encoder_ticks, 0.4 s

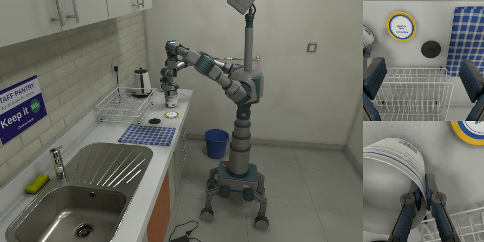R joints 115 6 -122 65 -57 76 -115, 589 -32 975, -1 -2 -100, 30 95 -2, 5. L joints 142 29 -116 83 130 -97 46, 490 169 1209, 0 0 -100, 0 100 0, 96. Torso joints 321. Base. Camera 82 1803 1753, 19 -87 -45, -98 -21 -1
3360,2118,663,2784,1396,2914,743,5,3662,2383,731,2991,3526,946,2574,96,321,0,0,2048

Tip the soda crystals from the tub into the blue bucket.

3409,2128,699,2774,1416,2973,735,0,3663,2385,731,2995,3527,947,2576,96,321,0,0,2048
